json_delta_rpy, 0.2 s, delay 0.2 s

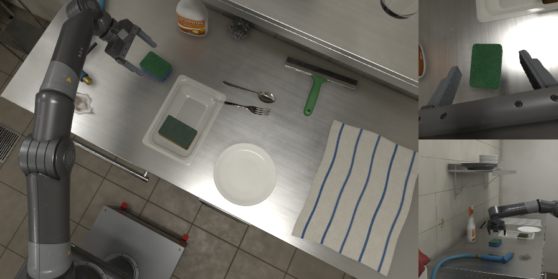R 790 133 92, 7 -66 -75, -99 -11 0, 94. Camera 452 -262 1014, 20 10 -97, 45 -89 0

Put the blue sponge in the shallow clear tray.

{"arm": {"position": {"x": 0.4, "y": 0.5, "z": -0.2}}}
